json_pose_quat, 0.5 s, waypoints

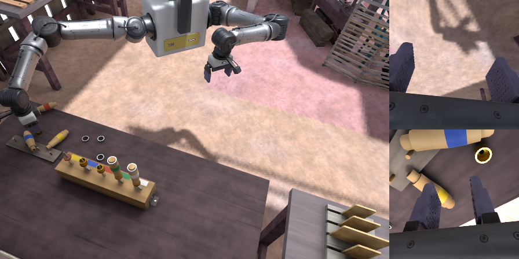R 255 -792 97, 0 0 -100, -99 -17 0, 40. L 448 3 277, 0 0 -100, 0 -100 0, 94. Base. Camera 1151 -518 983, -53 32 -79, 45 89 6
{"right": {"position": [0.255, -0.792, 0.097], "rotation": [0.002, -0.765, 0.644, 0.001], "gripper": 0.040}, "left": {"position": [0.448, 0.003, 0.277], "rotation": [0.000, 1.000, 0.000, 0.000], "gripper": 0.094}, "base": [0.000, 0.000, 0.000]}

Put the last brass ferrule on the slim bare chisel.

{"right": {"position": [0.208, -0.807, 0.050], "rotation": [0.000, -0.785, 0.620, 0.001]}}
